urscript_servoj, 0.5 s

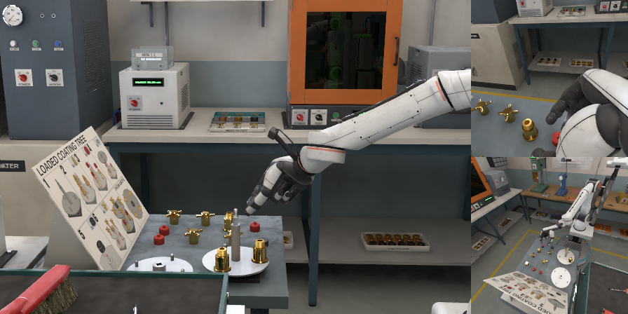R joints 18 -2 122 -71 34 126, 613 -264 87, 62 -2 -78, -4 -100 -1, 26, tips 22 33 176, 21 100 178, 9 61 105, -14 58 94, -31 55 84. Torso joints 383. Base. Camera 567 1136 588, 6 -96 -26, -100 -6 0
servoj([0.3201, -0.0412, 2.1279, -1.2379, 0.5935, 2.2074])
rq_move(206)
set_thumb([0.022, 0.033, 0.176])
set_index([0.021, 0.100, 0.178])
set_middle([0.009, 0.061, 0.105])
set_ring([-0.014, 0.058, 0.094])
set_little([-0.031, 0.055, 0.084])
set_torso([0.383])
set_base([0.000, 0.000, 0.0000])

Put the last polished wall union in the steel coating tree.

servoj([0.3801, 0.0082, 2.0923, -1.2601, 0.5323, 2.2274])
set_thumb([0.022, 0.033, 0.177])
set_ring([-0.014, 0.058, 0.093])
set_little([-0.031, 0.056, 0.084])
set_base([0.000, 0.000, -0.0001])
